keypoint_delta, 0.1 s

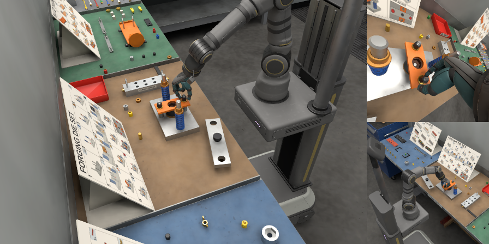R -36 735 917, 17 98 -9, -85 19 50, 17, tips 13 19 104, 13 60 105, 5 37 62. Base. Camera 825, -4 69 73, 100 5 0

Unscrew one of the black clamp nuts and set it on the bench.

R510499510458501472496499493t500500500i501500500m500500500 B500500500
